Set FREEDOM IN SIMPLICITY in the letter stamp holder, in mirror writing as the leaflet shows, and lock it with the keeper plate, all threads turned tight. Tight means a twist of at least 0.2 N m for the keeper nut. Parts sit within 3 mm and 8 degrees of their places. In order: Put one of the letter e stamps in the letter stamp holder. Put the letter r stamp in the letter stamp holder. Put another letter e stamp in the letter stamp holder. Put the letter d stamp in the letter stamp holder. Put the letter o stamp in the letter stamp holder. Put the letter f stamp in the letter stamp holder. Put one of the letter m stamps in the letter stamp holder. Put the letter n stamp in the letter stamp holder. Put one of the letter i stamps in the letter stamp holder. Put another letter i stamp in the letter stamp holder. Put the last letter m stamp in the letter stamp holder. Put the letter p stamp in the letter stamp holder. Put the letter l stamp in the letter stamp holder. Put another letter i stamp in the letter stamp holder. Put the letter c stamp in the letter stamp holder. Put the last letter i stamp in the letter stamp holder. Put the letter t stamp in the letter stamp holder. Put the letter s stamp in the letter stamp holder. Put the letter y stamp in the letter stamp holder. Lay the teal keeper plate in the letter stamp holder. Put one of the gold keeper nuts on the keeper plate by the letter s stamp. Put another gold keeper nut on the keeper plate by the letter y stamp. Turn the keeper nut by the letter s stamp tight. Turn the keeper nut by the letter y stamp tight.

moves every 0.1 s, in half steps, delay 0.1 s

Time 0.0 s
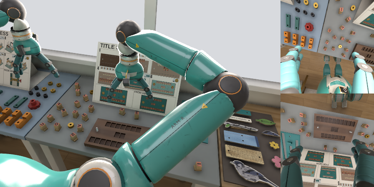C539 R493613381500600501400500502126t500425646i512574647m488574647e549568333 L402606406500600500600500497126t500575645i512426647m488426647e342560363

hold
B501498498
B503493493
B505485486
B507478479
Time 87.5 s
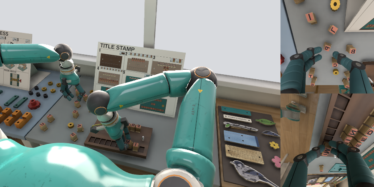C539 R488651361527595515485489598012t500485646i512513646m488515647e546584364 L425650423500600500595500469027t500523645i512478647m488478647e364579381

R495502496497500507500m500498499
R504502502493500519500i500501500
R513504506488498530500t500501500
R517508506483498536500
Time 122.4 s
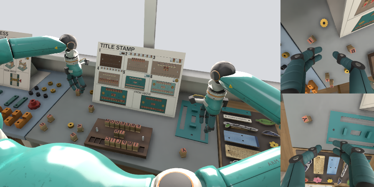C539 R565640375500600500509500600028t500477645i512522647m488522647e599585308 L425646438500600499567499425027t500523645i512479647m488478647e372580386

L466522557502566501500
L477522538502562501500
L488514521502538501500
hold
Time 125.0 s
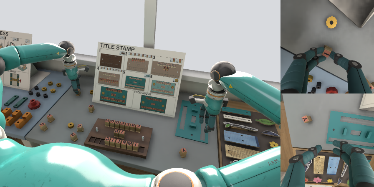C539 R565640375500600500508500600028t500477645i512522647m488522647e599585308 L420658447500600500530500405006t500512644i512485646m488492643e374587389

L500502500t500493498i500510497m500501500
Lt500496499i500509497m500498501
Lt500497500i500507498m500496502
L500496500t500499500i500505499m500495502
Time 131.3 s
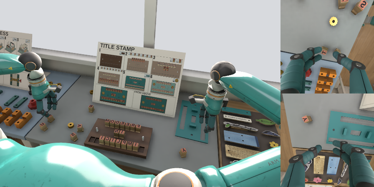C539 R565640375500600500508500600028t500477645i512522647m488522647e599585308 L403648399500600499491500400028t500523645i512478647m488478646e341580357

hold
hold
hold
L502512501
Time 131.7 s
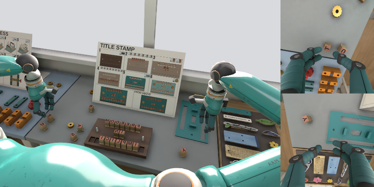C539 R565640375500600500509500600028t500477645i512522647m488522647e599585308 L401650400500600500489500401028t500523645i512478647m488478646e340581356

L501524503
L500530500499500502500
L500526500i500501500
L500522500t500496499i500504499m500503499
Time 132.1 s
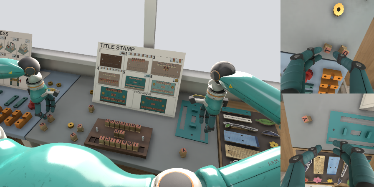C539 R565640375500600500508500600028t500477645i512522647m488522647e599585308 L401654400500600500489500401028t500523645i512478647m488478646e341581357

L500516500t500498500i500502500m500502500
L500508500t500494498i500505498m500504499
Lt500500501i500499500m500500501
hold
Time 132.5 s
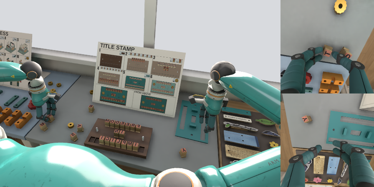C539 R565640375500600500508500600028t500477645i512522647m488522647e599585308 L401658400499600500489500401023t500520645i512481646m488480646e341582358

Lt500498501i500503501m500503501
Lt500496500m500505500
L500502500t500496500
Lt500494498i500504498m500505498
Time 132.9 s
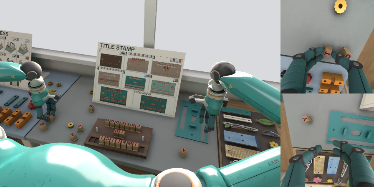C539 R565640375500600500508500600028t500477645i512522647m488522647e599585308 L401658400499600500489500401017t500518645i512484647m488483647e341582358

L500500500t500499500i500501500m500501500
Lt500496499i500504499m500503499
Lt500494498i500506498m500505499
Lt500492497i500508497m500506498
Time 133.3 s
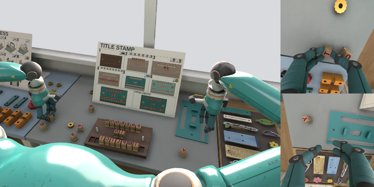C539 R565640375500600500508500600028t500477645i512522647m488522647e599585308 L401658400499600500489500401011t500515645i512485646m488487646e341582358

Lt500494498i500507498m500504499
Lt500496499i500506499m500501500
Lt500498500i500504499m500498501
Lt500499500i500504499m500497501
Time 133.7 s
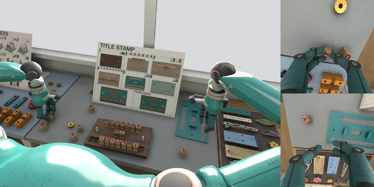C539 R565640375500600500508500600028t500477645i512522647m488522647e599585308 L401658400499600500489500401009t500514645i512485647m488490645e341582358

Lt500501500i500503499m500497501
L500480500m500497501
L503444499i500502499
L524426487497496496500
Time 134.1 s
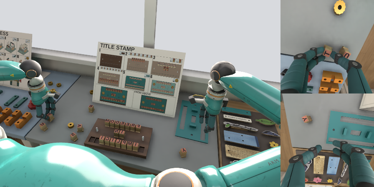C539 R565640375500600500508500600028t500477645i512522647m488522647e599585308 L401652400499600500489500401012t500516645i512485647m488487646e341581357

L560436467491492491500e517478515
L589454454487490489500m500499500
L602468449488490492500
L604482445488490492500
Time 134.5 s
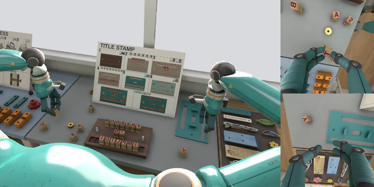C539 R565640375500600500509500600028t500477645i512522647m488522647e599585308 L415642392505600494495494400013t500516645i512485646m488486646e344578360

L606490444489490490500t500498500m500501500
L605496444489490490500i500503499
L605500444488490492500t500497499e569482555
L604508445486490491500t500498499e574484553
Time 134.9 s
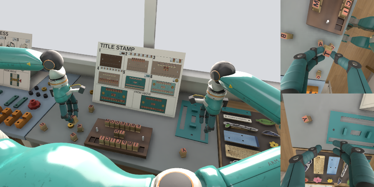C539 R565640375501600500508500600028t500477645i512522647m488522647e599585308 L441640378512598485503485401012t500515645i512485646m488487646e360573376

L601518446487490489500e576494550
L577534459489490490500t500499500i500502500e561510540
L539550479492494494500e532520526
L512544494t500499500m500499500
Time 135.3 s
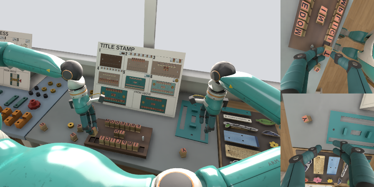C539 R565640375500600500508500600028t500477645i512522647m488522647e599585308 L457645369517596479508477403012t500515645i512485647m488487646e372573384

L500522500
Lt500499500
hold
hold
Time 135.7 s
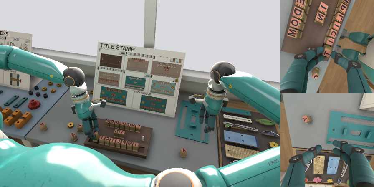C539 R565640375500600500508500600028t500477645i512522647m488522647e599585308 L457649369519596478508476403013t500516646i512485647m488486646e374576386

L503504499498496499500t500500499
L504506497497492501500
L503508499
L500508500t500499500
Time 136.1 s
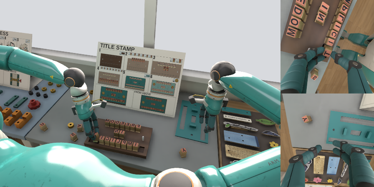C539 R565640375500600500508500600028t500477645i512522647m488522647e599585308 L458650368519596477512475404013t500516645i512485647m488486646e374576386

L497506505t500498500
L497502507502500501500t500497500i500502499m500501500
L501502503511500510500
L507502495522500519500t500499499
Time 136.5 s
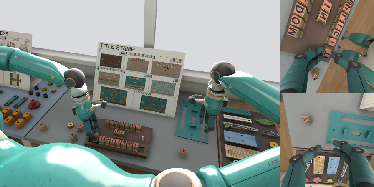C539 R565640375501600500508500600028t500477645i512522647m488522647e599585308 L457652369516597481512478403012t500515646i512485647m488487646e376576387

L512506488528500525500
L511508485528500525500t500500499
L506506492519500516500t500499500i500501500e559474506
Lt500500501i500499500m500499500
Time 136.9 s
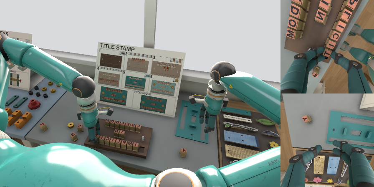C539 R565640375500600500508500600028t500477645i512522647m488522647e599585308 L459653368500600499514499401013t500516645i512485647m488487646e391569390

Lt500502500i500497500m500497500
L500500500t500503500i500496500m500496500
Lt500503500
Lm500497500
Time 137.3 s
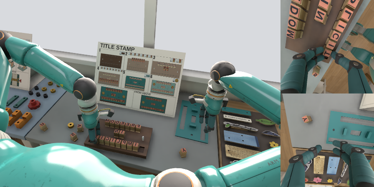C539 R565640375500600500508500600028t500477645i512522647m488522647e599586308 L459653367500600499514499401017t500518645i512482647m488484646e392569390

hold
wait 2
L489472504500488500500t500504500i500497500m500496501
L472446509500474500500
L433460519500458500500
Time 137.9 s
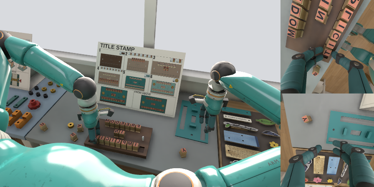C539 R565640375500600500509500600028t500477645i512522647m488522647e599586308 L457649368500600499521499402023t500521646i512480647m488481646e387567387

L404490529500446500500m500498500e389504454
L407516529500446500500e402514455
L433528519501456503500
L466522510501474503500
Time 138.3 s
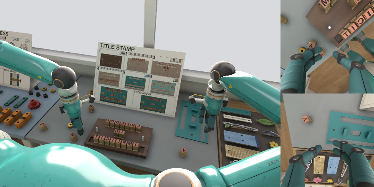C539 R564640375500600500508499600028t500477645i512522647m488522647e599585308 L439648374501600500555499417028t500523646i512478647m488478647e366569378

hold
hold
L500500500
L500502500
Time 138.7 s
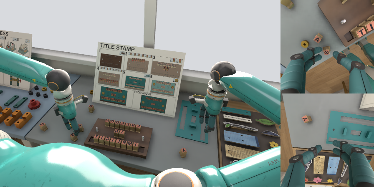C539 R565640375500600500509500600028t500477645i512522647m488522647e599585308 L437650374500600500561500421028t500523646i512478647m488478647e365570378

L497514501
L495526502500502500500
L496530500
L498526499500502500500t500499500i500501500m500501500
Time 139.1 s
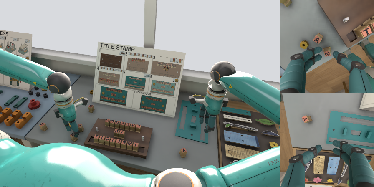C539 R565640375500600500508500600028t500477645i512522647m488522647e599585308 L436655375500600500560500420028t500523646i512478647m488478647e365572379

L500522500t500496499i500504499m500503499
L500516500t500499500i500501500m500501500
Lt500499500i500501500m500501500
L500502500
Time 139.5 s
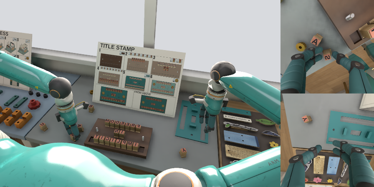C539 R565640375500600500508500600028t500477645i512522647m488522647e599585308 L436658374500600500560500420024t500521645i512480647m488479646e366574380

hold
Lt500495500i500505500m500505500
hold
Lt500498500i500501500m500502500
Lt500493497i500506498m500505498
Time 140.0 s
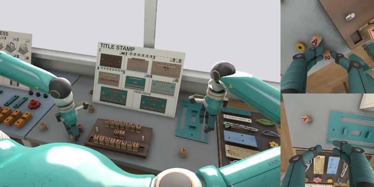C539 R565640375500600500508500600028t500477645i512522647m488522647e599585308 L436658374500600500560500420016t500517645i512484647m488483647e366574380

Lt500499500i500501500m500501500
Lt500494498i500506498m500505498
Lt500491497i500507498m500508498
Lt500489496i500509497m500510497
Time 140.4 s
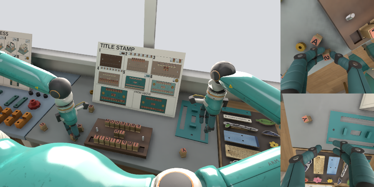C539 R565640375500600500508500600028t500477645i512522647m488522647e599585308 L436658374500600500560500420010t500514644i512488645m488484646e366574380

Lt500492497i500505498m500509497
L500482500t500496499i500501500m500507498
L500448500499504502500t500499500i500497502m500506499
L525430494498516504500t500500501i500496502m500505499e521462497
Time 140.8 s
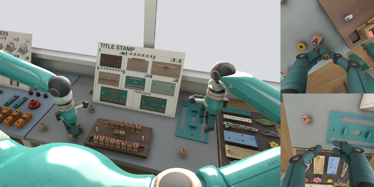C539 R565640375500600500508500600028t500477645i512522647m488522647e599585308 L436653375499600500559500419007t500513644i512492644m488484647e365572379

L566436487495538506500t500501500i500496501m500504499e577454524
L596452479492550512500i500496501m500503499
L610470475492550512500
L615480473491548509500m500502499e641486534
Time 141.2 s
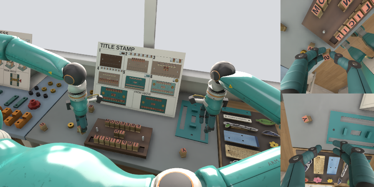C539 R565640375501600500509500600028t500477645i512522647m488522647e599585308 L451642371493600497534500406011t500515645i512488646m488484647e380565384

L615488473490546506500t500500501e639494520
L612492474490544506500i500499500e633504510
L614496475488544506500e630514502
L614500475488544506500t500499499m500501500e628522492
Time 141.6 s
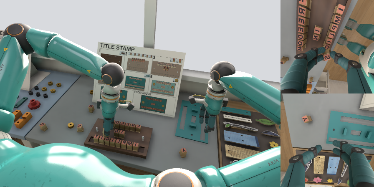C539 R565640375501600500509500600028t500477645i512522647m488522647e599585308 L479640365484598493496492400013t500516646i512487646m488485646e418564389

L612504474486546507500e626530483
L610510475484548506500
L606520478484550506500m500501500
L581534483488544503500
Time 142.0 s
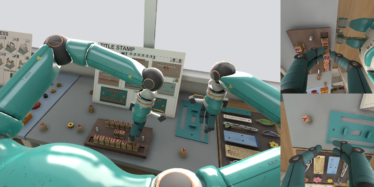C539 R565640375501600500508500600028t500477645i512522647m488522647e599585308 L503642359475596488461479410013t500516645i512487646m488484647e446573383

L539548492493526501500
L510542498496510498500
hold
L499504502
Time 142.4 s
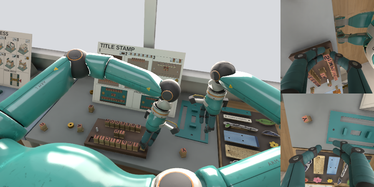C539 R565640375501600500508500600028t500477645i512522647m488522647e599585308 L508649357473596488451475417013t500516645i512487646m488484647e452580382

hold
L500500500
L496500498503502499500
L492502498505504498500
L492502498505504498500
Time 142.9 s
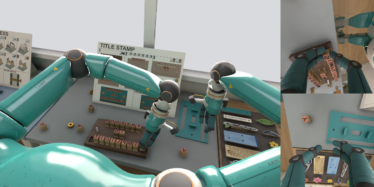C539 R565640375500600500508500600028t500477645i512522647m488522647e599585308 L508650357474596489450477417013t500516645i512487646m488484647e451579382

L496504498
L500506500
L500508500
L504508502
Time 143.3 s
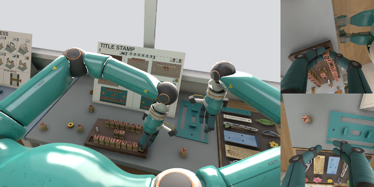C539 R565640375500600500509500600028t500477645i512522647m488522647e599585308 L507650357475596491448479417013t500516645i512487646m488484647e451579382

L507506503
L505502504503500493500
L497502501509500480500
L488504497515500469500e454470518
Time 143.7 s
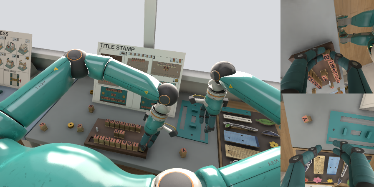C539 R565640375500600500509500600028t500477645i512522647m488522647e599585308 L508652358476597492448481417013t500516645i512487646m488484647e451580383

L485508495517500464500e448466517
L487508494512500470500
L494504495504500487500m500499500
Lt500502500i500498500m500498500
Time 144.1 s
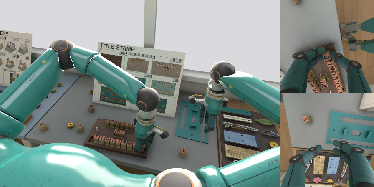C539 R565640375500600500508500600028t500477645i512522647m488522647e599585308 L506653357500600503446502416013t500516645i512487646m488484647e441574386

Lt500503500i500497500m500497500
Lt500503500i500497500
Li500497500
Lt500501500
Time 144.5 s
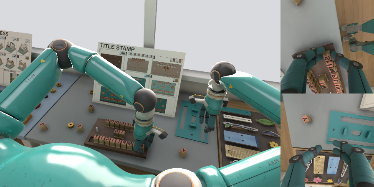C539 R565640375500600500509500600028t500477645i512522647m488522647e599585308 L506653357501600503446503416018t500518645i512484646m488482647e440574386

Li500498501
hold
Lt500501500
hold
R512490493500506500500t500492500i500509500m500508499 L504484502500498500500t500504501i500496500m500497500
R534470476500516500500t500483500i500517500m500517499 L508456502500492500500
R558454461500522500500t500476500i500524500m500524500 L533446500500484500500t500503500
